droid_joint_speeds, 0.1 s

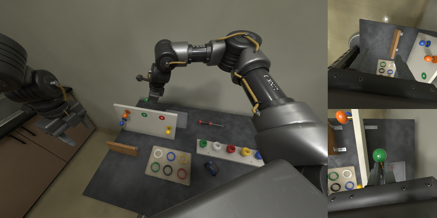R joints 106 22 -100 100 -70 -4 -81, 601 -109 283, 35 17 -92, 88 -39 27, 11. L joints 126 29 -111 123 -71 25 56, 441 199 329, 0 0 -100, 81 -59 0, 64. Torso joints 784. Base. Head -19 45. Camera 128 -25 683, 68 -23 -70, -32 -95 0

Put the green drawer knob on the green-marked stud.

[0.27, -0.30, -0.19, 0.22, 0.05, 0.31, -1.08, 1.00, -0.01, 0.00, 0.00, 0.00, 0.00, -0.01, 0.00, 0.42, 0.003, 0.000, 0.000, 0.00, 0.00, 0.00]
